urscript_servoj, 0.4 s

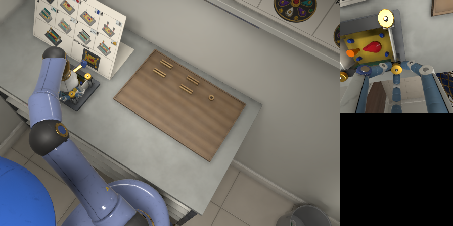R joints -81 56 -41 71 36 66 168, 359 493 938, 0 0 -100, -64 -77 0, 24, tips 0 -20 146, 18 10 146, -17 11 147. Torso joints 563. Base. Camera 36 -65 2079, 38 16 -91, 53 -84 7
servoj([-1.4140, 0.9699, -0.7215, 1.2347, 0.6328, 1.1597, 2.9339])
rq_move(211)
set_thumb([0.000, -0.020, 0.146])
set_index([0.018, 0.010, 0.146])
set_middle([-0.017, 0.011, 0.147])
set_torso([0.563])
set_base([0.000, 0.000, 0.0000])

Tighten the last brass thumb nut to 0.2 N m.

servoj([-1.3714, 0.9356, -0.6352, 1.2341, 0.5511, 1.1393, 2.5519])
rq_move(189)
set_thumb([0.000, -0.025, 0.146])
set_index([0.024, 0.014, 0.147])
set_middle([-0.023, 0.014, 0.147])
